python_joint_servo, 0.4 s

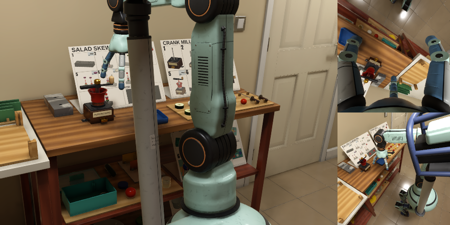R joints -13 -11 100 -2 80 -77, 340 69 257, 0 0 -100, 0 100 0, 142, tips 0 -82 147, 71 41 147, -71 41 147. Torso joints 192. Base. Camera -718 582 600, 78 -51 -37, -54 -84 4
arm.servo_j([-0.219, -0.187, 1.750, -0.040, 1.399, -1.348])
arm.gripper.move(0.142)
arm.move_thumb(0.000, -0.082, 0.147)
arm.move_index(0.071, 0.041, 0.147)
arm.move_middle(-0.071, 0.041, 0.147)
torso.move(0.192)
base.move(0.000, 0.000, 0.000)

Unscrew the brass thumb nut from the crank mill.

arm.servo_j([-0.219, -0.191, 1.753, -0.040, 1.398, -1.349])
base.move(0.063, 0.023, -0.032)
